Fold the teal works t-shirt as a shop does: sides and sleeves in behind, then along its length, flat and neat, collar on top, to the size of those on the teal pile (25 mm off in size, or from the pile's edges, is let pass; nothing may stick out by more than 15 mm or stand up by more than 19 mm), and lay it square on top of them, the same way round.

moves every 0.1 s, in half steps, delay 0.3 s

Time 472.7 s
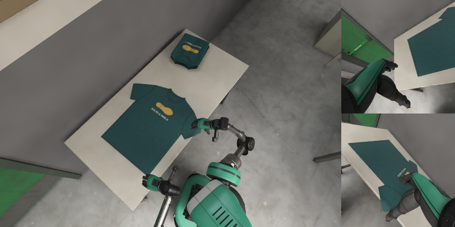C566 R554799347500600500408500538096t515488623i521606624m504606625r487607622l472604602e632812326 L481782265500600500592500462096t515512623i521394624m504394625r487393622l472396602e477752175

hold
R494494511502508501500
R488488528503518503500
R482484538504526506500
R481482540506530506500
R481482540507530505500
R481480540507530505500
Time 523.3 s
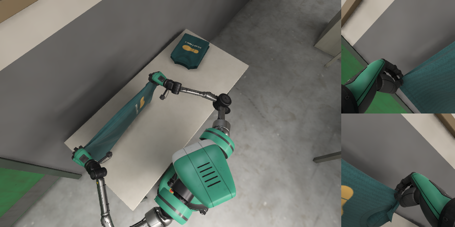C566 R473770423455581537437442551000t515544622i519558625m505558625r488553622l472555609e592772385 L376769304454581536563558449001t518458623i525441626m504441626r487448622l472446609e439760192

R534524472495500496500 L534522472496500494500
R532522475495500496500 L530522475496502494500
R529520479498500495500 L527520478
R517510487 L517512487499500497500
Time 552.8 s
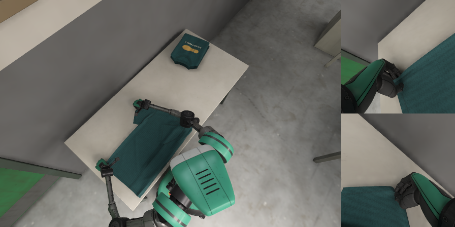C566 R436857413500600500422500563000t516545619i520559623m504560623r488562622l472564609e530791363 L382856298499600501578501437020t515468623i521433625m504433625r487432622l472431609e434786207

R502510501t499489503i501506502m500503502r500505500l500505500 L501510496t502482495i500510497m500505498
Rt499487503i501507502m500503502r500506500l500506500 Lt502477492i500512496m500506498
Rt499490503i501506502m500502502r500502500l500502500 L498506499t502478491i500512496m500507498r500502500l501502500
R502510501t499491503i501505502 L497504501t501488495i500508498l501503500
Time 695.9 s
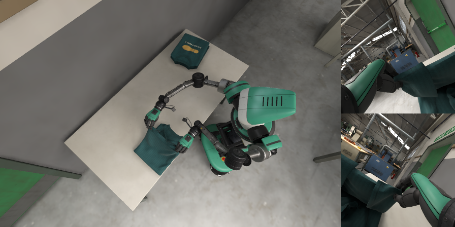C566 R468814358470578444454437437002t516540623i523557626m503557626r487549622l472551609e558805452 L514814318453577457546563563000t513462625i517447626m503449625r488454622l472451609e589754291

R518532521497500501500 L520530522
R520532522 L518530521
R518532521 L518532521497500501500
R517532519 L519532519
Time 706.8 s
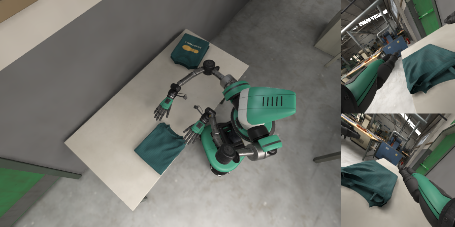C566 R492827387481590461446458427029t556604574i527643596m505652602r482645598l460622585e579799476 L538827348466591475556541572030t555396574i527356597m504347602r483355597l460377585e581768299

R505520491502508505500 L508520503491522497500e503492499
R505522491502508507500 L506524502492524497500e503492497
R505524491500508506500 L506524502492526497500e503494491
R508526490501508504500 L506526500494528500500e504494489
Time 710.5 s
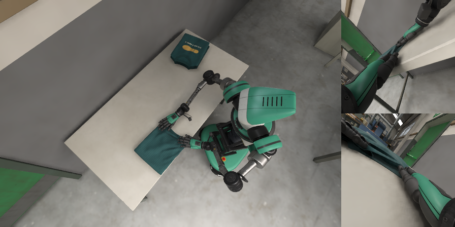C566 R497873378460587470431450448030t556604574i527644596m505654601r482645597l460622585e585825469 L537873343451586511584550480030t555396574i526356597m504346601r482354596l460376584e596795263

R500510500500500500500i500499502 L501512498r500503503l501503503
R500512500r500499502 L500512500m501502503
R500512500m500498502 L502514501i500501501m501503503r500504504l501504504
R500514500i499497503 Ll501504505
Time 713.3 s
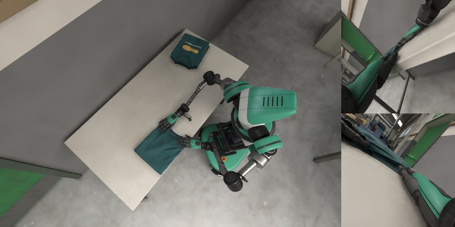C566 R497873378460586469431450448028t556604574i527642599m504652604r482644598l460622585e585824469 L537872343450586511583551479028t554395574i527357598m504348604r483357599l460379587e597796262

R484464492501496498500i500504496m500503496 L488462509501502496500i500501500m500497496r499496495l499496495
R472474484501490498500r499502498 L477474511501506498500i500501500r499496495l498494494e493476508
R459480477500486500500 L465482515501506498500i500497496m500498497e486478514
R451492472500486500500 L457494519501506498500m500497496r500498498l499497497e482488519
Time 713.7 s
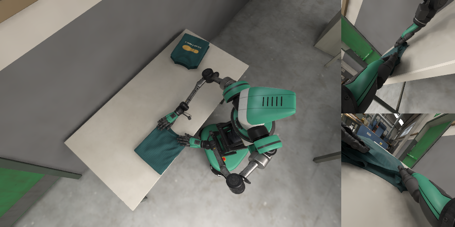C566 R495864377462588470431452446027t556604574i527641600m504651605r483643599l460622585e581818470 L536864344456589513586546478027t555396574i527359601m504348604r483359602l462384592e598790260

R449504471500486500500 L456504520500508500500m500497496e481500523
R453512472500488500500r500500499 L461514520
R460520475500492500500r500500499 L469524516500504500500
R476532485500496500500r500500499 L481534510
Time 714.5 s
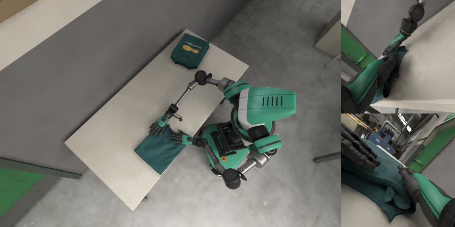C566 R479866367468588465439453436029t556604574i527643597m504653602r482645597l460622585e565812458 L523866350458589516585545472027t556396574i526360601m504349606r482355597l460377585e592793267

R502516501500500500500 Li500497496m501498497
L502512501501502498500i500500499l501502502
R499512502m500499502 Li500500499m501498497
Li501500498r500502502l501502503
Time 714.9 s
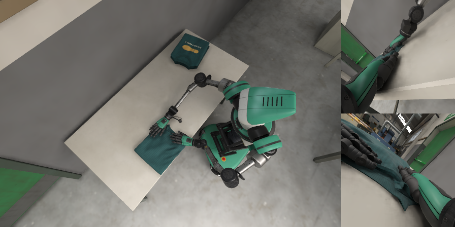C566 R479872367467587465440452437030t555604574i527644597m504654601r482645597l460622585e565814456 L523873350456588516584547472029t556396574i526358600m504347602r482354596l460376583e592797269

Rm500498503 Li501499497m501498496l501502503
Rt501499501i500499500r500500501 Li501499497m501498496
Li501499496m502498495l501503503
R499514502m500498502 L502512501i501498495m502497494r500502502l501503504
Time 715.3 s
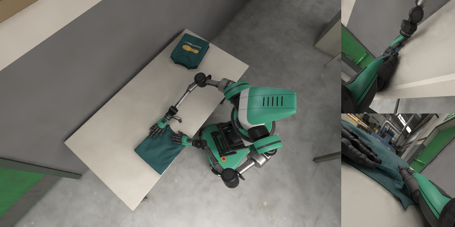C566 R479872367467587464440451437030t555604574i526644597m504655601r482645597l460622585e565814456 L523873350455588516583548472029t556396574i526358600m504346602r482354597l460376583e592797268

R501518503t501499501 L502514501i501496492m501497494
R501518503i501499501 L504514501i500498498m500500499r500502503l501504505
L502514501i499501503m499502503r500503504
R499520502 L502516501i499504506m499504507
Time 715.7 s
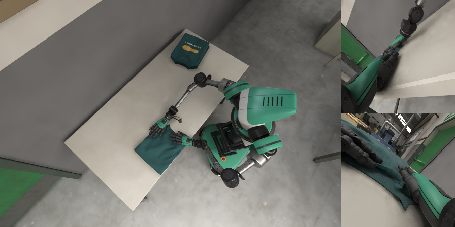C566 R479872367467587464440451437029t555604574i526644596m505653602r482645597l460622585e565814456 L523873350455588516583547472031t556396574i527357596m505344597r482354596l460375583e592798269

Li499501502m499502504l502506506
Rt501499502i500499502m499498502r501499500 L502518501m500502504r501504505
Rt502499502 Lm500502503l502506507
R499522504 Lm500503503l502507507
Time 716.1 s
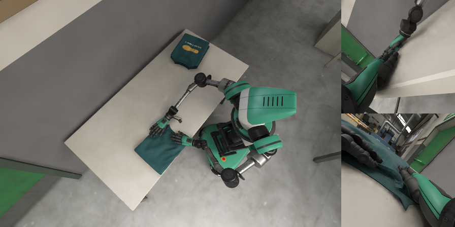C566 R480872367467587464440451437029t555604574i527643596m505653602r482645597l460622585e564814456 L523874350455588516583548472030t556396574i527357597m505345599r482354596l459375583e592798269

Lm500503503r501505505l502507508
R499522504 L502520501501500492500
Rm500499501 Lt500499500
Rr499500500 L504518501m499503503l502507508
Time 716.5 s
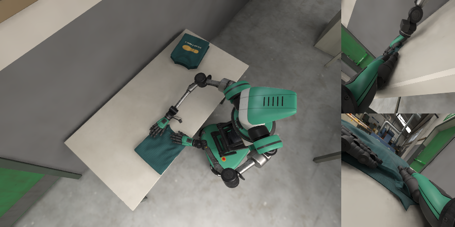C566 R480872367467587464440451437029t555604575i527643597m504653602r483644597l460622585e564814456 L523874350454588516583548472030t556396574i526356596m505346601r482354597l460376583e592798269

Lr501505505
Lt496498500l502508508
Rt503499501 Lt493497500m500503503r501505506l502508508
L504520499t499500500l502508508
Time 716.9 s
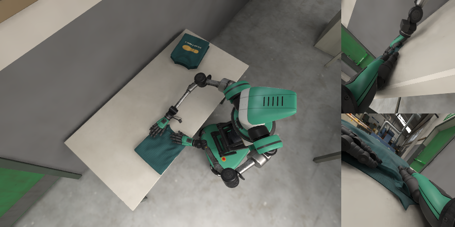C566 R480872367467587464440451437029t555604575i527643597m504653602r482645597l460622585e564814456 L523874350454588515583548472030t557397574i526356596m504346601r482355597l460376584e592798269

Lt496499500m500503504
R499522504i500499501 Lt500500501
Rt498500501 Lt503501500l502508509
hold
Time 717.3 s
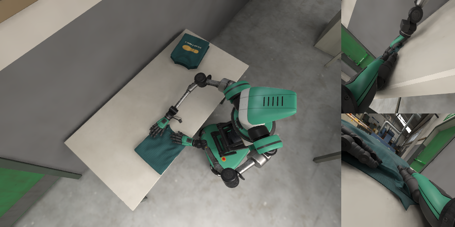C566 R480872367467587464440451437030t558603574i527643597m504653602r482645597l460622585e564814456 L523873350454587515583548472029t553395574i526356596m504346601r482355597l460377584e592798269

Rt501499500 Lt501500500
hold
Lt500501500
Lt501500500l502509509
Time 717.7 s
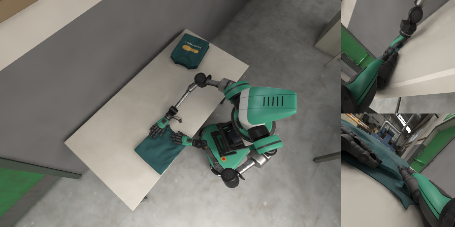C566 R480872367467587464440451437029t554604574i527643597m504653602r482645597l460622585e564814456 L523873350454587515583549472029t555396574i526356596m504346602r482355598l460377585e592798269

R499516504 L502512501
R497496501 L501492498m500503503
R494478498504500501500 L498474495
R491462495 L493460491t499500500r500502502l502506506e503460491
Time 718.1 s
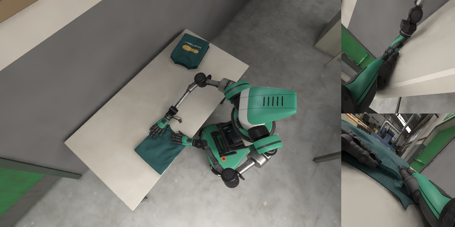C566 R480872367468588464439452437029t555604574i527643597m504653602r482645597l460622585e564814456 L523873350454588515583548471030t557397574i526356596m504347603r483356599l460378586e592798268

R489454490501502503500t500500501i500501500m500501500 L488454485m500498498r500499499l501503502e503456491
R486462484501502503500t499501500 L484460479503498499500m500497497r499496496l500499499
R483476477 L479474471r499496496l498495495
R470480466 L469480457501498498500l498493493
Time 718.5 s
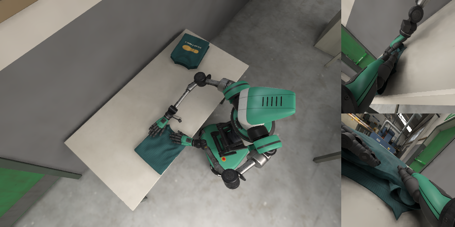C566 R478866366467588465439452436030t557603575i527643598m504653603r482645597l460622585e564812457 L521866348457589516584546472028t556396574i526356596m504349605r483359602l462385593e593791266

R464488459500502500500i500500499 L462490446501496498500
R461496456i500501499 L462500442500496500500e514496484
R462508459i500500499 L463510442e510502489
R465516462 L466518447500498500500l500499499
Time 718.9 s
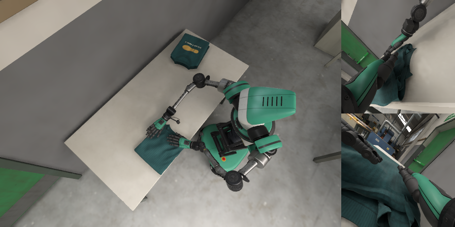C566 R471861358467588466439452437030t556604574i527643597m504654602r482645597l460622585e560811450 L514861338457589516585545474030t556396574i526356596m504347602r482355598l460378586e596788262

R472526471 L474526459
R483532483 L487532478500498500500
R493538495500502500500 L496538492
R500546500 L502546501
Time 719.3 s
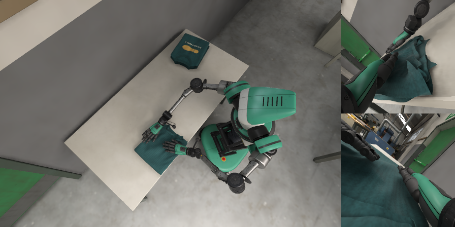C566 R465864351467588466439452437030t556604574i527643597m504654602r482645597l460622585e554810439 L508865329457589515585545475030t556396574i526356596m504347602r482355598l460377585e598789260

R501544503e494498481 L504544501
R499526502e493492489 L504526501
Rm500499500e498498495 Li501502502m500502502r500501500
Ri500500501m500499500 L502520501t500500501i501502503l500501501
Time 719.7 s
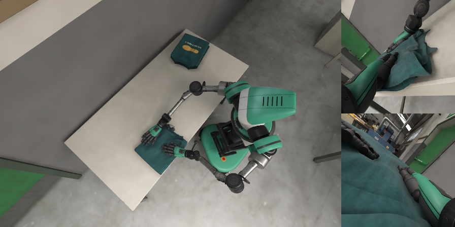C566 R464872350466588466439452438030t556604574i527644596m504654602r482645597l460622585e553811434 L508872328456589515585546476031t556396574i526355595m504345600r482354597l460377584e598796261

Rm500499499 Li501503503m500503503
Rm500500499 Li500503504m500503504
Rm500499498 Li500504504m500504504r501501501l500501502
R499518502t500499501 Lt500501501m500504505r501501502
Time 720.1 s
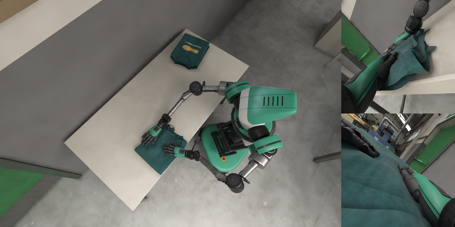C566 R465872350466588466438452437029t556604574i527644596m504653603r482645597l460622585e552810434 L508872328456588515585547476031t556396574i527355595m504345600r482355596l460376584e598797261

R499520502m500500497 Ll500502502
Ri500499500m500500498 Lm500504505l500501501
R501522503m500498501 Li501504504
Rm500499501 Lr500501501l500501501
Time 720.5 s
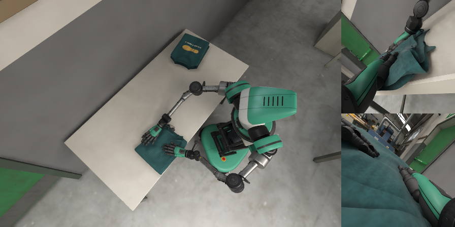C566 R464872350466588466438452438029t555604574i527644597m504653600r482645597l460622585e552810434 L508872328456588515585547476030t555396574i527356596m505345601r482355597l460377585e598797261

Rt502498502m500499502 Lm499504505l500502502
R499522502i500499501 Li500503504m499505505
Rm500499503
R499524502t502498502m500498504
Rt502498501i499499502m500497505 L504522501i500504504
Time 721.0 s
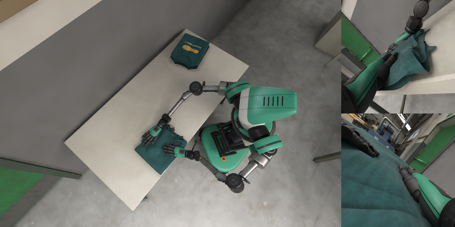C566 R464872350467588466438452438029t555604574i527644596m504653600r482645597l460622585e552810434 L508872328455588515585547476030t555396574i527356596m505346602r483355598l460377585e598797261

Rm500499503
Rt503499501
Rt502499501 Ll500501501
Rt503499501 L504520501
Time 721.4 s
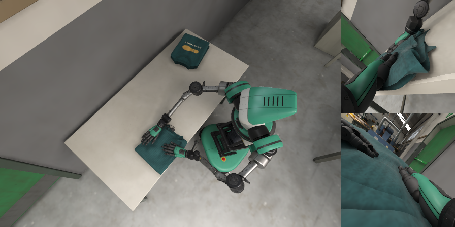C566 R464872350466588466438452438030t555604574i527643597m505653602r482645597l460622585e552810434 L508872328455588515585547476029t555396574i527357597m505346601r483355598l460377585e598797261

Rm499499501 Li500503504
Lm499505505
Rm499499500 L502522501
R501524503t500499502m500499499 Li500504505
Rm500499499 Lt500501501
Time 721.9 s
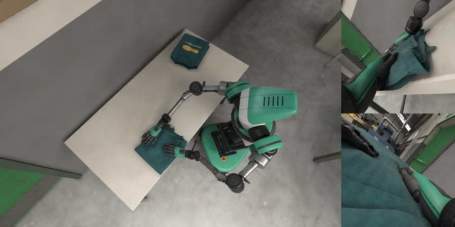C566 R464872350466588466438452438030t557604574i527643597m504653603r482645597l460622585e552810434 L508872328456588515585547476030t555396574i527356596m505346601r483355598l460377585e598797261

Rt499499502m500499499 Lt500500501
Rm500499499 Lt499500501i500503503m499504505
Ri501500500m500499498 Lt499500500
Ri501500500m500500496
Rm500503493 Li501504504m500504505
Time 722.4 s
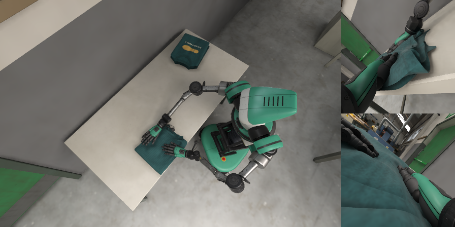C566 R464872350466587466438452438029t556604575i526643597m504652604r482645597l460622585e552810434 L508872328455588516585547476029t555396575i527357597m504347602r482355598l460377585e598797261

Rm500503494e494488494
Ri499500500m500504495 Lt500500501
Rt500500501m500503499 Lt499500500r499500500
Rm500498505 L503514499
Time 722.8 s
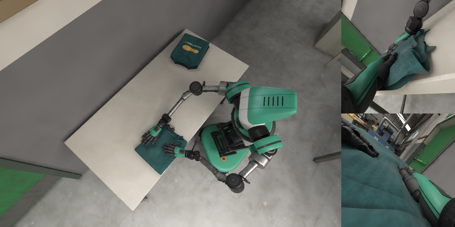C566 R464872350466588466438452438030t556604575i527644597m504654598r482645597l460622585e552808433 L508872328455588516585547476029t553396574i527357597m504346602r482355598l460377585e599797261

Rm500496507 L501494496495498496500t498500500
Rt502499501i500499501 L500476494
Rt501499501 L496464488497496497500t498499500i500502502r501500500l499500500
Rm500498502 L493462483496492499500t500499500l500499499e501456496
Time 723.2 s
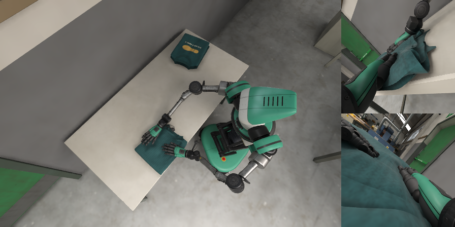C566 R465872350467588466438452438031t556604574i526644596m504656598r482645597l460622585e551807433 L508871328456588515585547476028t551395574i527357597m504347603r482355597l460378585e598796260

R501522503t501498502e503510497 L494468476498490499500t502500500i500498497m500498497
Rt499499502i500499501m500498502 L496478469498488499500t505501500i500497497m500497496
L496488458499484497500m500497496
L497492450500480500500
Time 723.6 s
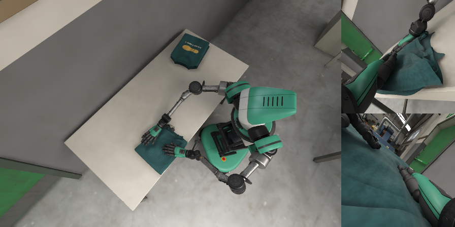C566 R464872350466588466438452437030t556604574i526644597m504654601r482645597l460622585e551806433 L508864325456589511586546478024t551395574i527360600m504350607r482355598l460378585e599788259

L496500446500480500500e514496486
Rm499499502e501510496 L496508446500482500500t501500500e513498488
L496514447498486499500
L497524456498488499500t501501500
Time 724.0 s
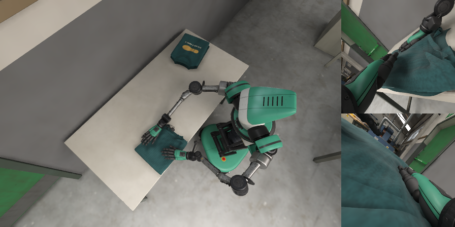C566 R464872350466588466438452438029t555604574i527643597m505653601r482645597l460622585e551808434 L508861315455589505588545489029t556396574i527357597m504347602r483355598l460377585e602787256

L497532473t499500500
Ri501500501 L498538489
Rm500498502 L499546497
L500546500t498499500e492526510
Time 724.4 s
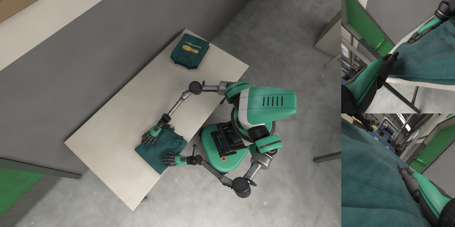C566 R464872350466588466438452438030t555604574i526643597m504654602r482645597l460622585e551807433 L507864305455589500589545498030t558397574i527357597m504347602r483355598l460377585e604789254

Rt501499501 L500528500t501500500
Ri500499501 Lm501500500
Ri500499500 Lt501501501i500501501
L498510499m501501501r499501501
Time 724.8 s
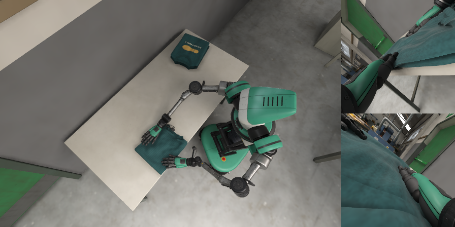C566 R464872350466588466438452438030t555604574i527644597m504653602r482645597l460622585e551806433 L507872304454589500589546498029t555396574i527356596m504346601r483355597l460377585e603794256

Lm501501502
L500512500
Ri499500500 L500514500t501501502i499502502r499501502
L500514500m500502503
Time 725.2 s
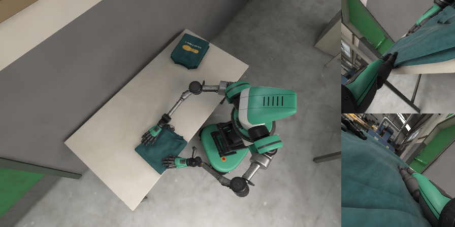C566 R465872350466588466438452438029t555604574i527643596m504653602r482645597l460622585e551806433 L507872304453589500588547498030t555395573i527356596m504346601r483354596l460377585e603794256

Rt502499501m500499501 L500516500i499502503r499502502
Ri500499501 Lt502502502i500502503m500502502r499501501
L500518500t501502503i500503503m500501501
Li500503503r500502502
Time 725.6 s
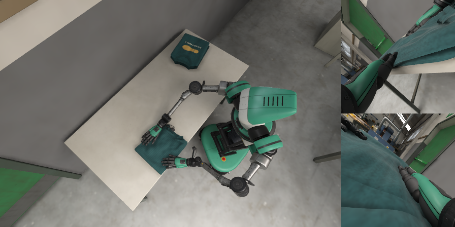C566 R465872350467588466438452438029t555604574i527644596m504653602r482645597l460622585e551806433 L507872305453588500588547498030t555395573i526356595m504345601r482354597l460377585e604795256

Rt502498501 Lm500500499r500503503
L501520498t502503502
Rt501498502i500500501 Lm500500498
Lm500500498
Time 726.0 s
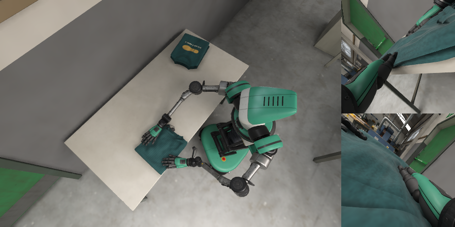C566 R465872350466588466438452438029t556604574i527643596m504653602r482645597l460622585e551806433 L507872305452588501588548498029t555396574i526356596m504346602r482355597l460377585e604795256

Li500503503m500500498
Ri500499502 Lt501502503m500499496
Lt503502503m500498495
Rt502498501 Lm500497494
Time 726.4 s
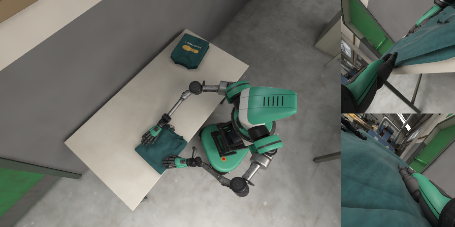C566 R465872350467588466438452438030t555604575i527644596m504653602r482645597l460622585e551806433 L507872304452588501588548498030t554396574i527356596m504346602r482355597l460377585e604795255

Lm500500497
Li500503504m500501502
Rt500500501i499499500 L501520498m500500502r500503503
Rt498501501m499498502
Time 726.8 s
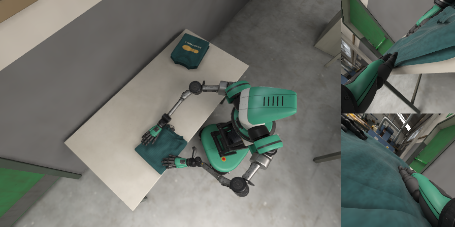C566 R465872350467588466438452438030t555604575i527644597m504653602r482645597l460622585e551806433 L507872305452588501588548498031t556396574i527356596m504344596r482355597l460377585e604795255

Rt497501501i500500499 Lm500502504
Lm500503504
Lt501503503
R497518503i500499501 L501516498m500502502
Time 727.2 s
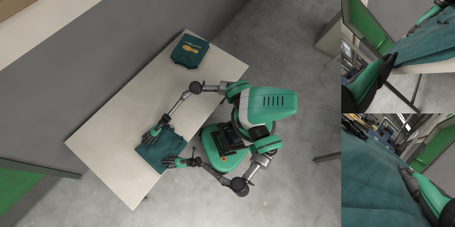C566 R465872350467588466438452438029t554604574i526643597m504653602r482645597l460622585e551806433 L507872305452588501588548498031t556396574i527356596m504344598r482355597l460377585e604795256

R497516501m501499501 L501514498
R497514501 L501514498i500503504
R499512504 L502512501r500502503
R499512504t499500500i501500501 L502512501m500502502
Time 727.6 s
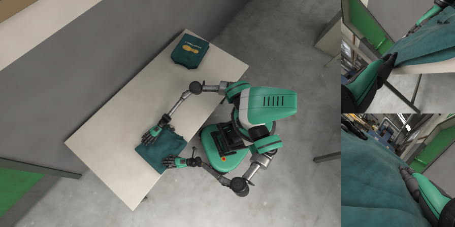C566 R465872350466588466439452437028t553605574i526643596m504653602r482645597l460622585e551807433 L507872304453588501588547498030t555396575i527357597m505346601r482355597l460377585e604795255

R497510501 Lt502501502i500501501
L501510498
R499510502 Li500501500r499502502
Rt499500501m500500501 Li500502502
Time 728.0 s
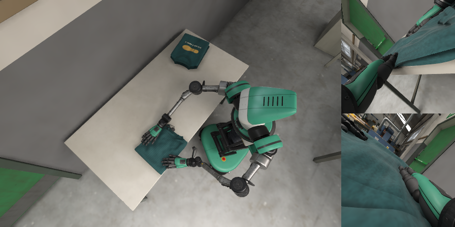C566 R465872350466588466439452437029t552605574i527644596m504653602r482645597l460622585e552808434 L507872304453588501588547498030t555397575i527357598m505347602r483356598l460377585e604795255

L500510500t501501501
hold
Li500502502m499501501r500501501
Ri499499500m500500499e509522505 B501500500
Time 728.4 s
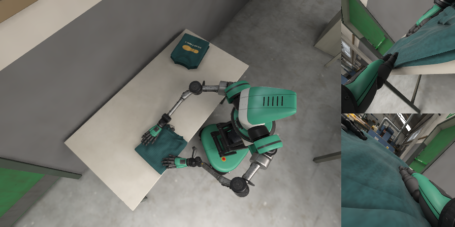C566 R464872350466588466439452437029t553605574i527644597m504654602r482645597l460622585e552808434 L507872304453588500588547498030t556397575i527357597m505347602r482356598l460377585e604794255

Rm500499500 Lt500501501 B505503500
Li500502501 B512508500
Lm500500501 B520513499
L495512492501498496500r499500500 B526517499
